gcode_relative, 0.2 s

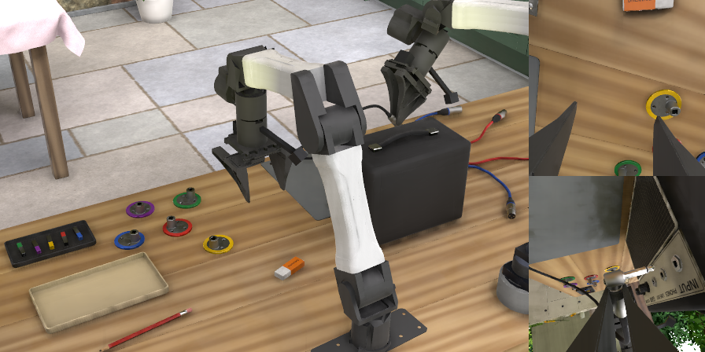R 426 -50 156, -12 75 -66, -99 -7 10, 13. L 397 294 116, 2 0 -100, 0 100 0, 75. Camera -696 940 924, 73 -43 -52, -52 -85 -2

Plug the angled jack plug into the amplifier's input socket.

T1 G91 G1 X-7.1 Y0.2 Z-0.1 A0.2 B0.8 C0.3 S2.6
